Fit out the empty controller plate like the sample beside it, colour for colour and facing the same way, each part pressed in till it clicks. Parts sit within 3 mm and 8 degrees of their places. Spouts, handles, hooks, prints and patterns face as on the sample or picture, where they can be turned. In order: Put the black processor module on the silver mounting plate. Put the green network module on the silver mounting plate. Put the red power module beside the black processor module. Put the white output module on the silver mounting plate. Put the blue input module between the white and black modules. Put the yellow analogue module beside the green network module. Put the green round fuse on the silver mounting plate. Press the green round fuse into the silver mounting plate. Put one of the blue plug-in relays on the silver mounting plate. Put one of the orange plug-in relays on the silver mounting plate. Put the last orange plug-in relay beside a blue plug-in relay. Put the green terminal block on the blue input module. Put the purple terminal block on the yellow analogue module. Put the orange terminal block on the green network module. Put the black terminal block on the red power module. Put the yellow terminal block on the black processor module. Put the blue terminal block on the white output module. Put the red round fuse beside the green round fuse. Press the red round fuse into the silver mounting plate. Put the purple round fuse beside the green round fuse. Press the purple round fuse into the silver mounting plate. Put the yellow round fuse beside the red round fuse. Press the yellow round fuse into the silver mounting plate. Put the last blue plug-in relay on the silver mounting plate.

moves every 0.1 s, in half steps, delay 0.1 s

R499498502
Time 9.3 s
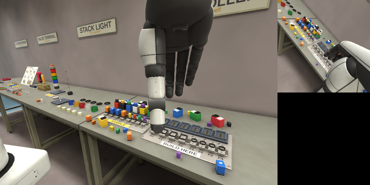C516 R511527313500600500522500598136t521485675i530648677m506649678r482650673l460647646e413439308

B503497496
B509488485
B518476471
R503502502 B526465458
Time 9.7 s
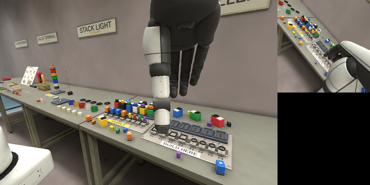C516 R517527310501600500526500597136t521484675i530648677m506649678r482650673l460647646e419439309

B531457449
B533453444
B533453444
B532456446
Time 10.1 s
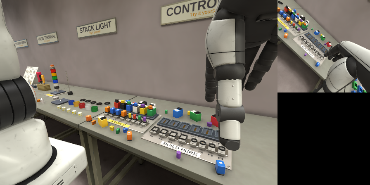C516 R541527299500600500541500591136t521484675i530648677m506649678r482650673l460647646e443439313

B528462453
B522471463
B513482477
hold
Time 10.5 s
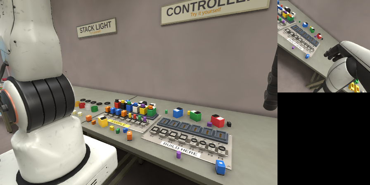C516 R555527288500600500552500586136t521484675i530648677m506649678r482650673l460647646e460439314

hold
hold
hold
hold
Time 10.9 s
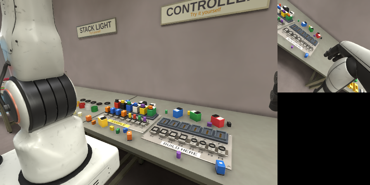C516 R555527288500600500552500586136t521484675i530648677m506649678r482650673l460647646e460439314

hold
hold
R500500502
R500510502e500512500
R498528501e500528500
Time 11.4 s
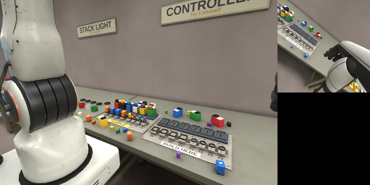C516 R555528288500600500552500586136t521484675i530648677m506649678r482650673l460647646e460440314

R498542501e500540500
R500546502e500542500
R500540502e500540500
R498530501e498538501
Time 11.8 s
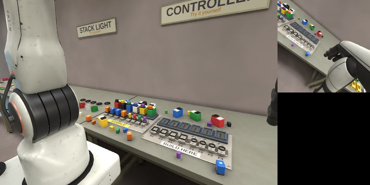C516 R555536288500600500552500586136t521484675i530648677m506649678r482650673l460647646e460447314

R498514501e498524501
hold
hold
R500500500
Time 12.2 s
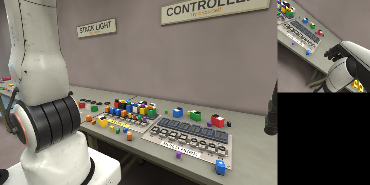C516 R555540288500600500552500586136t521484675i530648677m506649678r482650673l460647646e460452314

hold
hold
Rr500499500
Ri502500500m501500500r500474501l501492504
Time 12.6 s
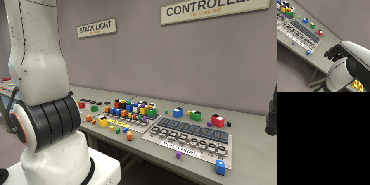C516 R555540288500600500552500586136t521485675i530648677m506649678r482649673l460647646e460452314

Ri503500500m502500500r501432485l504456509
Ri503500500m503500500r503415443l509417484
Rr503445429l509423442
Rr502481450l505463438
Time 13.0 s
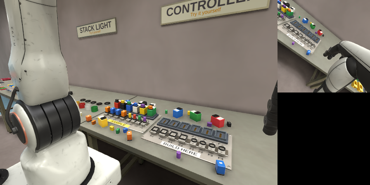C516 R555540288500600500552500586136t521484675i533648677m509649678r485558618l469559625e460452314

Rl500496461
Rr500500497l500501490
R499498504t500502501i500495501m500498500r500501493l501501494
R498494518t500507501i500489501m500492500
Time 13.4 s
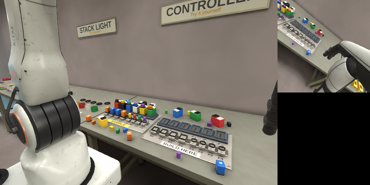C516 R555540288500600500552500586136t521484675i533648677m509649678r485557600l469555588e460452314

R495490538t500513501i500486500m500488500
R490498568t500513501i500489500m500488500
R488510594500502500500i500489500m500488500
R485516605i500488500m500488500
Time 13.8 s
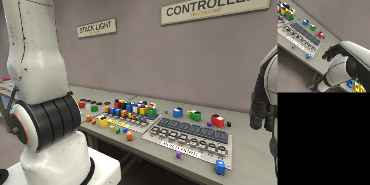C516 R554540298500600500552500585115t521497677i533631678m509635678r486557594l470556584e456451317

R485516605i500489500m500488500
R483516607t500502498i500488500m500488500
R483518607t500509499i501488500m500488500
R483518607502502499500t500511500i500488500m500488500
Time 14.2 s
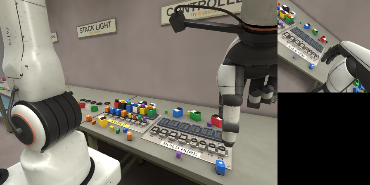C516 R550544324499600499552501585089t522504677i533613678m509617678r486557594l470556584e444450325

R483516605t500512500i500495500m500488500
R481516604t500512500i500495500m500495500
R479518606t500512500m500495500
R479518606504502499500t500512500
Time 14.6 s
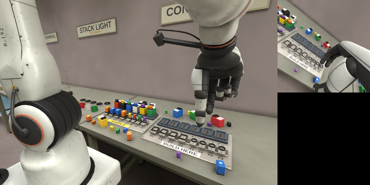C516 R547548344499600499553501585067t522518677i534605678m509607678r486557594l470556584e438450325

R479518604t500502500i500498500
R477518604t500510499i499494499m500494499r500500497l500500498
R477518605502502499500t500503500i500501500m501500500r501500500l500499500
R477516605t500507499i500499499m500498499r500500499
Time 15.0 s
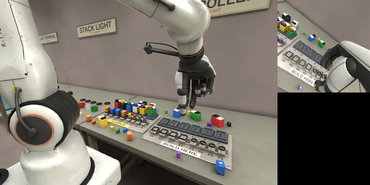C516 R542553370499600499555502584050t522530676i533601678m509601677r486557593l469556583e434451322

R475518605t500499500i501503500m500503500r500500501
R473518605
R473518605i500502501
R473518603504502499500
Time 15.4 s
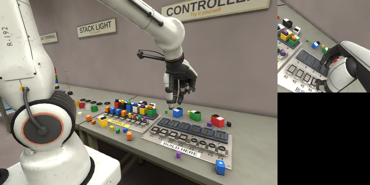C516 R537556390499600499555502584053t522529676i534604678m509604677r486557593l469555584e437450321

R473518603
R471518604
R471518604502502499500
R469518604
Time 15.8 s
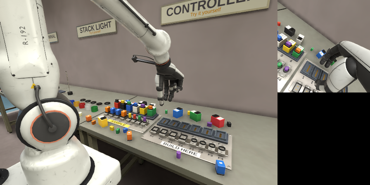C516 R531561412499600499556501583054t522529676i534604678m509604677r486557593l469555584e444450324

R467518603
R467518603
R467516605
R465516603504502501500
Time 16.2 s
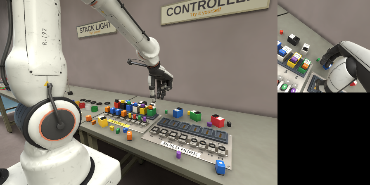C516 R524565434500600499556501583054t522529676i534604678m509604677r486557593l469555584e452451333

R463518602
R464520598
R464518600502502499500
R461518602
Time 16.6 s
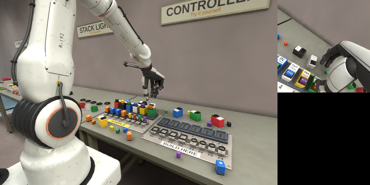C516 R516569459499600499558502582054t522529676i534604678m509604677r486557593l469555584e459455350

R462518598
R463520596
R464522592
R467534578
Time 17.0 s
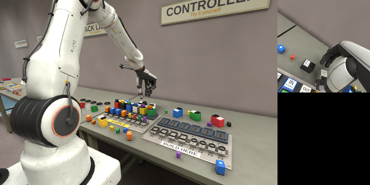C516 R508573478499600499558502581054t522529676i534604678m509604677r486557593l469555584e460460362

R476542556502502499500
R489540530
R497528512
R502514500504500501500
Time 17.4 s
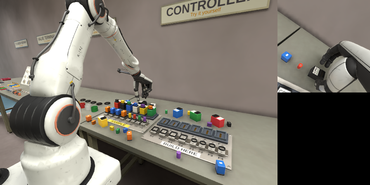C516 R504582489500600499559501581054t522529676i534604678m509604677r486557593l469555584e461467374

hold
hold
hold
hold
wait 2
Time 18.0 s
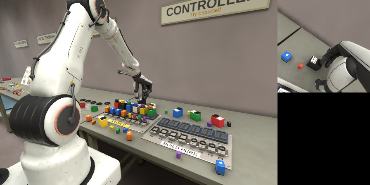C516 R504583488499600500559500581054t522529676i534604678m509604677r486557593l469555584e461467374

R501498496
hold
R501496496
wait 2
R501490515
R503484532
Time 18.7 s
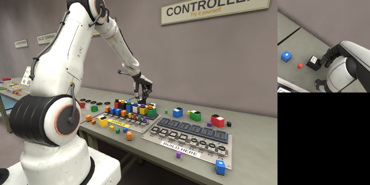C516 R504583489499600500559500581054t522529676i534604678m509604677r486557593l469555584e461467374

R503492546
R504502550500498498500
R502508542
R500508525
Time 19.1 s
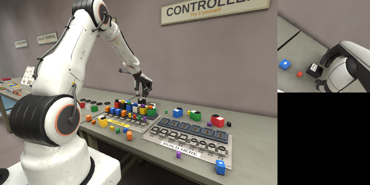C516 R505582498500600500558501581054t522529676i534604678m509604677r486557593l469555584e462472380

R500504510
R501498502
hold
hold
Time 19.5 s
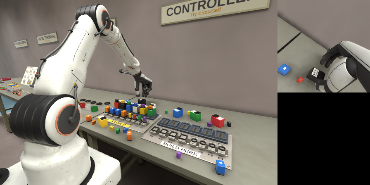C516 R505583502500600500558500582054t522529676i534604678m509604677r486557593l469555584e462474383

R502522499t500502501i500497500m500498501
R504544499501498502500t500504501i500494500m500496501
R505554497t500505500i500494500m500495500
R502542499t500506500i500494500m500494500
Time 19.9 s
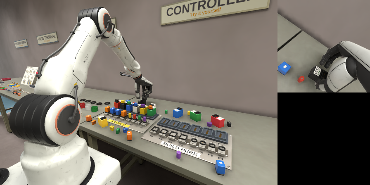C516 R505589502499600500557500582047t522532677i534600678m509601678r486557593l469555584e463476384

R500528498500500498500t499505500i500494500m500494500
R500514498t499504500i500494500m500495500
Rt500505500i500494500m500494500
Rt500505500i500494500m500494500
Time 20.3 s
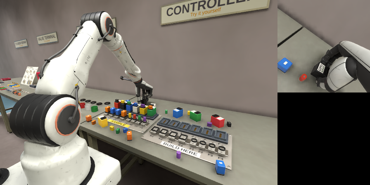C516 R506595502500600500557500582033t521538677i534592678m509593678r486557593l469555584e464479387

Rt500500499i500499500m500494500
Rt501507498i499496498m500497498l501501500
Rt502520495i499491497m500493496r500501497l501501497
Rt503532491i498486496m499489495r500500496l501501496
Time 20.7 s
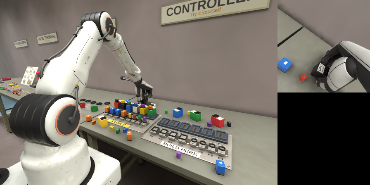C516 R506595502500600500557500582031t521538677i534590678m509590678r486557593l470555584e464479387

Rt503533490i498485496m499487495r500500496
R501494496i497484495m499486494r500500496l501501496
R502476490500504500500i497483495r500500496
R509454481500508500500r500501496l501501497
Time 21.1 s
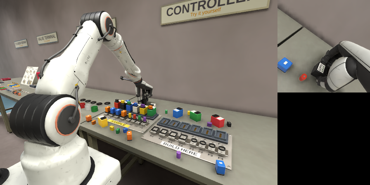C516 R506594501500600500558500581029t521540677i533590678m509590678r486557587l470557578e464478386

R516432467500516500500r500501496l500501497
R525422448500526500500
R530434435500532500500r499501496l500501497
R533456430498536501500
